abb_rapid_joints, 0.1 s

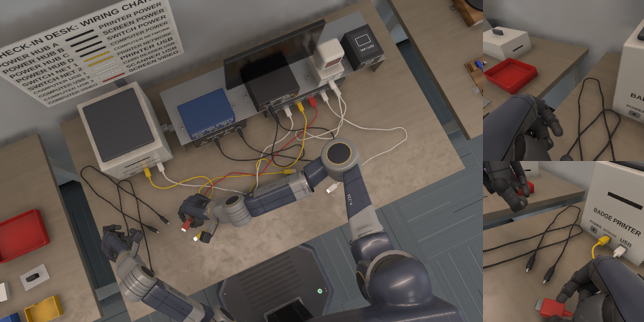R joints 10 70 -107 90 39 -35 85, 403 167 810, -24 41 -88, 87 50 0, 6, tips 15 32 124, 17 61 125, 6 44 64, -9 41 57, -21 40 52. L joints 4 6 22 121 2 -80 37, 457 332 873, 38 -29 -88, -61 -79 0, 13, tips 17 -27 107, 17 -67 108, 7 -43 74, -10 -40 66, -22 -39 59. Torso joints 538. Base. Camera 302 36 1996, 17 -8 -98, -42 -91 0
T_ROB_R: MoveAbsJ [9.6,70.4,-107.1,89.9,39.0,-35.5,85.1], vmax, fine, tool0;
T_ROB_R: g_MoveTo 6.0;
T_ROB_R: Set_thumb [15.4,31.8,123.7];
T_ROB_R: Set_index [17.0,61.5,125.4];
T_ROB_R: Set_middle [6.5,44.1,64.2];
T_ROB_R: Set_ring [-9.4,41.2,57.0];
T_ROB_R: Set_little [-21.3,40.3,51.7];
T_ROB_L: MoveAbsJ [3.6,5.5,21.8,120.6,2.2,-80.5,36.6], vmax, fine, tool0;
T_ROB_L: g_MoveTo 13.2;
T_ROB_L: Set_thumb [17.0,-27.0,106.5];
T_ROB_L: Set_index [17.2,-67.1,108.1];
T_ROB_L: Set_middle [6.5,-43.3,74.5];
T_ROB_L: Set_ring [-9.8,-39.9,65.8];
T_ROB_L: Set_little [-21.6,-39.1,59.4];
Set_torso [538.2];
Set_base [0.0,0.0,0.0];

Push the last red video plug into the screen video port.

T_ROB_R: MoveAbsJ [16.5,71.3,-104.5,97.6,35.6,-44.0,91.6], vmax, fine, tool0;
T_ROB_R: g_MoveTo 0.0;
T_ROB_R: Set_thumb [16.4,47.8,118.7];
T_ROB_R: Set_index [18.0,44.5,119.4];
T_ROB_R: Set_middle [6.5,45.1,62.2];
T_ROB_R: Set_ring [-10.4,42.1,55.3];
T_ROB_R: Set_little [-21.1,40.6,50.9];
T_ROB_L: MoveAbsJ [3.6,5.5,21.8,120.6,2.1,-80.5,36.6], vmax, fine, tool0;
T_ROB_L: g_MoveTo 13.5;
T_ROB_L: Set_thumb [17.3,-27.2,106.8];
T_ROB_L: Set_index [16.6,-67.6,108.2];
T_ROB_L: Set_middle [6.5,-43.3,74.6];
T_ROB_L: Set_ring [-9.8,-39.9,65.9];
T_ROB_L: Set_little [-21.5,-38.6,59.5];
Set_base [0.1,0.0,0.0];
